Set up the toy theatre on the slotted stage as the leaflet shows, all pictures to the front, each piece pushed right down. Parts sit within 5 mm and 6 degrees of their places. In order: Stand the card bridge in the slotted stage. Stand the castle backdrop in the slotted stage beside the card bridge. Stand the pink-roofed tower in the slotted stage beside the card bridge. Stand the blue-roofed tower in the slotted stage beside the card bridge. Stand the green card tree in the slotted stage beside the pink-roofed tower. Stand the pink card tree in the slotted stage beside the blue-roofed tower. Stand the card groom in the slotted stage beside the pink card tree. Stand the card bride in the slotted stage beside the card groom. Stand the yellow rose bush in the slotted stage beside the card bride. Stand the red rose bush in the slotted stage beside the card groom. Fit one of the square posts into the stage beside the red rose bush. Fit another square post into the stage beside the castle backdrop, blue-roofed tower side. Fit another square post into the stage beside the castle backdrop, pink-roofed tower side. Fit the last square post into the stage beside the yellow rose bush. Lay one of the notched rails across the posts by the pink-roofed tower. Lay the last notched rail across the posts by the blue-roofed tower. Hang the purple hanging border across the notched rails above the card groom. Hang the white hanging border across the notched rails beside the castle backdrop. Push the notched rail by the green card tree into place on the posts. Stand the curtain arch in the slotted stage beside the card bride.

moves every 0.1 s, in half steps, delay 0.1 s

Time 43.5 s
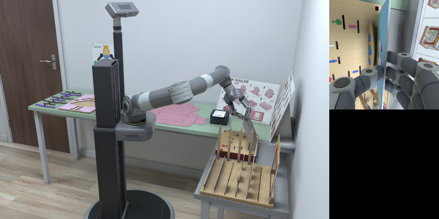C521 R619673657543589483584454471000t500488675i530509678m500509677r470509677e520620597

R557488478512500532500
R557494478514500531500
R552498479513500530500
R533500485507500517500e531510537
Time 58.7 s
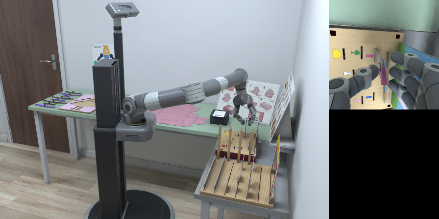C521 R623687676523597493592476469022t500476676i530522678m500522678r470521678e535624613

R499462487
R494472471
R489474446
R484472426e463486457
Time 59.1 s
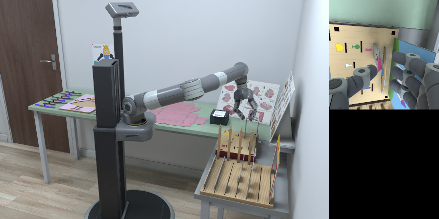C521 R622678669523597493592476469024t500475675i530523678m500523678r470523678e531619610

R481468412e457488451
R479466405501502502500e453486451
R480466403e452482458
R480468403499500503500e453482463
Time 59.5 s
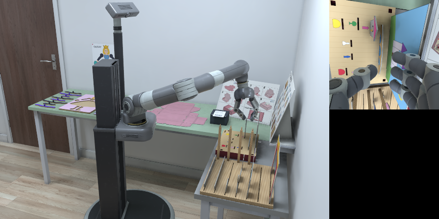C521 R618671651523597493592476469024t500475675i530523678m500523678r470523678e520616599

R481468404500500504500e456484468
R480470403e455484471
R479474401500500504500e457488474
R479476401500502504500e461490477
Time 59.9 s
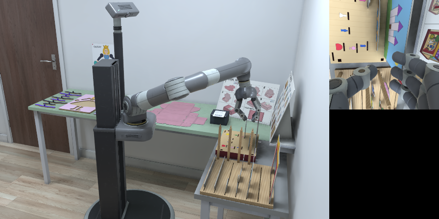C521 R613664626520598494593479469024t500475675i530523678m500523678r470523678e510614592

R481482400500502504500e465492479
R481488400500500504500e466494481
R480498398500500504500e468498481
R480504398500502504500e473502481
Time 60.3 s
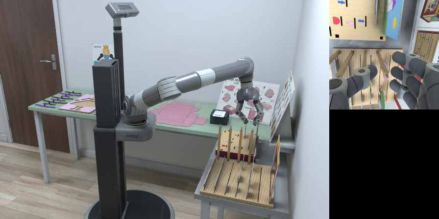C521 R609661607518598495593481468024t500475675i530523678m500523678r470523678e501613587

R481512400500502504500e477508481
R479518401500500504500e480510482
R479522401500500504500e481512483
R479522401e484514484
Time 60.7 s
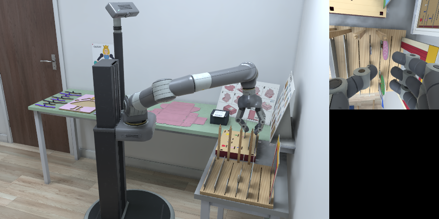C521 R604664584514599496593485468024t500475675i530523678m500523678r470523678e497615583

R480526403499502503500e486518485
R480528403499502503500e492518486
R480530403e495518487
R480530403e499522487
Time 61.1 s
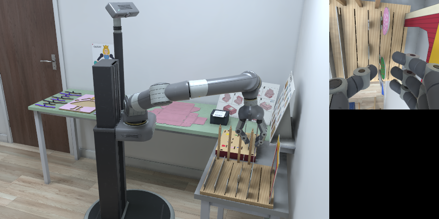C521 R599670562512599496593487467024t500475675i530523678m500523678r470523678e494619579

R481530404499500503500e505524493
R482530411e509522495
R485526427e507520496
R489520446e507518496
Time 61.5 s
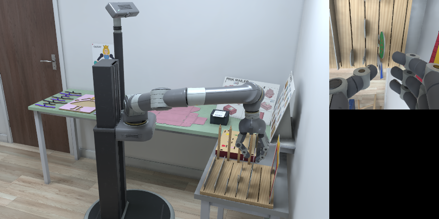C521 R595678540511599497594488467024t500475675i530523678m500523678r470523678e496624578

R493520469
R497524488
R499514498
hold
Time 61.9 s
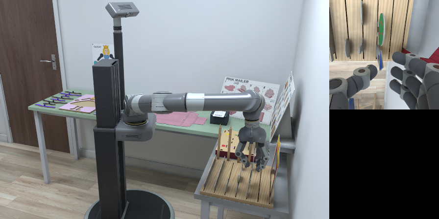C521 R594682535511599496594488467024t500475675i530523678m500523678r470523678e496627577

hold
R500500500
R500502500t500503500i500497500m500495500r500496500
R500514500t500504500i500496500r500495500
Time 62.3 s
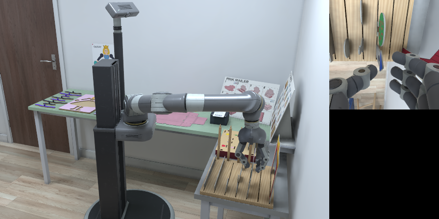C521 R594682536511599496594488467023t500476675i530522678m500522678r470522678e496627577

R500530500i500496500m500494500r500495500
R498546501t500504500i500496500m500494500r500495500
R498554501t500504500i500496500m500494500r500495500
R497546499t500504500i500496500m500494499r500495500
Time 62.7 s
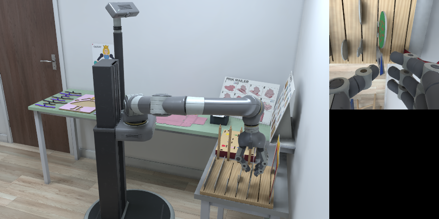C521 R594691536511599496594488467011t500480675i530517678m500514678r470516678e495631575

R500532500t500504500i500496500m500494499r500495500
R500516500t500504500i500496500m500495500r500495500
Rt500504500i500496500m500496500r500495500e498510497
Rt500504500i500496500m500497500r500495500
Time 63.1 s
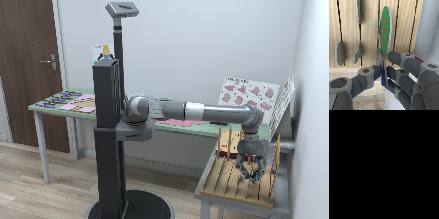C521 R594696535511599496594488467002t500484675i530513678m500509678r470511678e494633574

R500500500500502500500t500499500i500496500m500499500
Ri500496500r500499500
Rt500504499i500499500m500498499r500497499
Rt500512495i500497498m500494497r500494497
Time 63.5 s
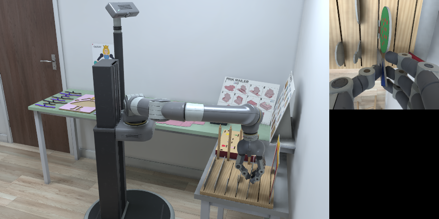C521 R594696535511599496593488466000t500485676i530509678m500508678r470508679e494634574

Rt500519492i500493497m500490496r500491496
R500498500t500519491i500493496m500489495r500489495
R500480500
R501458502i500494497r500489495
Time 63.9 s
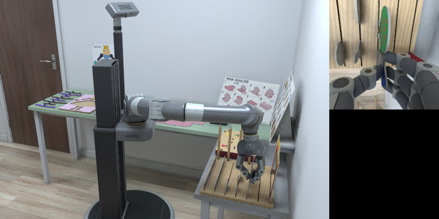C521 R594694535511599496593488466000t500487675i530507676m500508678r470507678e494633574

R499432503
R499412503i500493497
R501402509e515456526
R502398520e514456529
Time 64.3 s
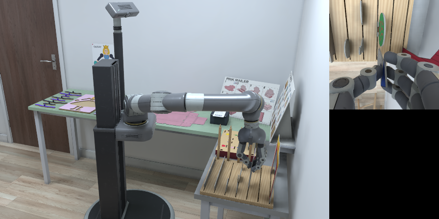C521 R594676536511599496593488466000t500487675i530508677m500508678r470506678e496624578

R503400533499500498500e508452525
R503404545
R504414558499500498500
R508422569501500497500
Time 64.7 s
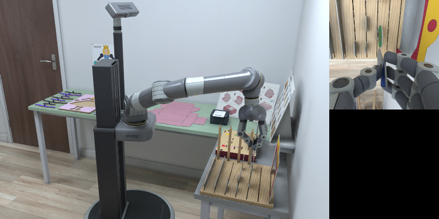C521 R595653548513599495593486466000t500487675i530508677m500508678r470506678e497612584

R507430579500500496500e487462517
R507440587497500495500e479468512
R507452591498500492500e475470508
R508462597498498489500e473474505
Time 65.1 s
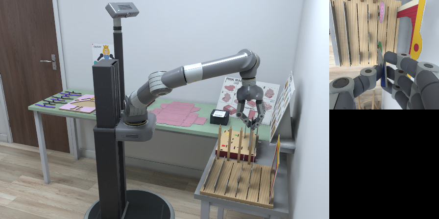C521 R597640568519598493592480467000t500487675i530508677m500508678r470506678e492604587

R508472600498498489500e474482499
R509476602497500488500e477488497
R510484603496500486500e482494497
R509494606496500486500e486500496
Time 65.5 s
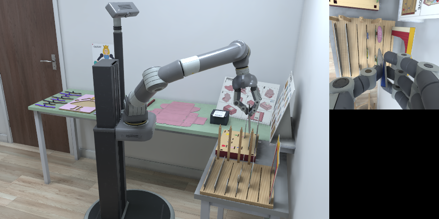C521 R599636588527596490590471468000t500487675i530508677m500508678r470506678e487601587

R508506604496500486500i500492497m500489495r500492496e494504494
R507518603497500488500e501508495
R508530600498500489500e510512494
R510542596497498490500e518516494
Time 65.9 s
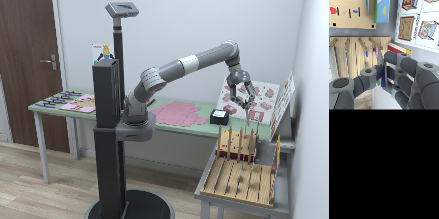C521 R601639611536592487587462468000t500487675i530508677m500508678r470506677e487602586

R508556588498498492500e525522495
R506566582499500494500e529526494
R508574572500500496500
R506582566
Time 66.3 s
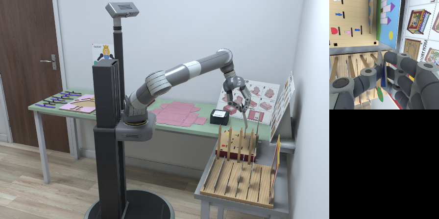C521 R603654629541590485585457470000t500487675i530508677m500508678r470506677e494607586

R506588557501498497500e535536496
R504592546e534544491
R501592534e529544490
R500586521e523540491
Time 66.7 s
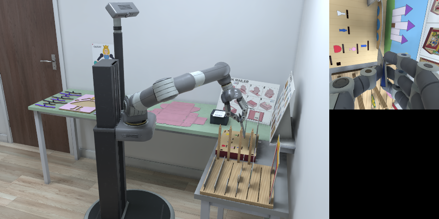C521 R604674640542590485584456470000t500487675i530508677m500508678r470506677e501615585

R501568509e514532492
R499544503e508522493
R498520501
hold
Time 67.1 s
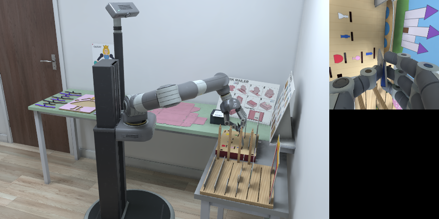C521 R604685641542590485584456470000t500487675i530508677m500508678r470506677e503620583

R500500500
hold
R499500498499500498500
R492506502495498491500
R484514505494496485500
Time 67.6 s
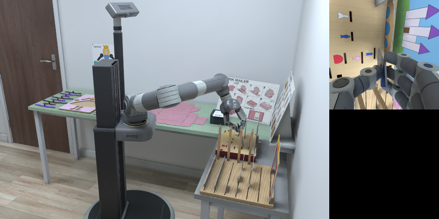C521 R603686642545588484583453471000t500487675i530508677m500508678r470506677e502621583

R481516507492496482500
R481516507492494482500
R479516508490494483500
R480516505491496484500i500491496m500488495r500493497
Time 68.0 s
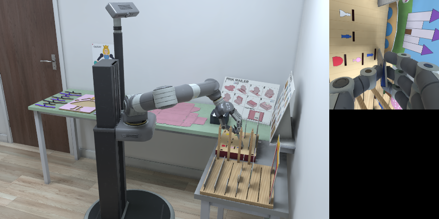C521 R599689643557580480577440478000t500487675i530508677m500508678r470506677e498621580

R484512505495496491500
R489508504498498497500
R490508503
R492506502502500503500
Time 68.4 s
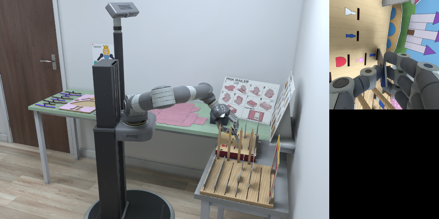C521 R596691644561576479574436481000t500487675i530508677m500507678r470506677e497621580

R507498496506500515500e507508500
R523490491508500525500e520506507
R532488491511500531500
R535490489512500532500
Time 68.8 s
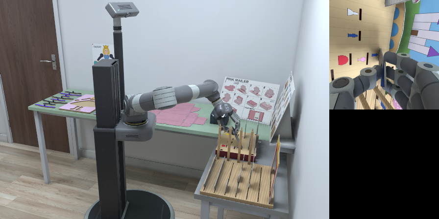C521 R599690643548586484584450478000t500487675i530508677m500507678r470506677e500621581

R536494486511500531500
R536498486509500527500
R536502486508500525500
R532504488509500523500
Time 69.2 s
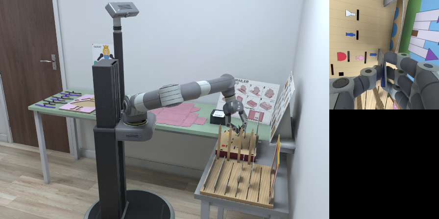C521 R606688640528596491592471475000t500487675i530508677m500507678r470506677e509620587

R519506493506500515500
R507508496
hold
R502510499
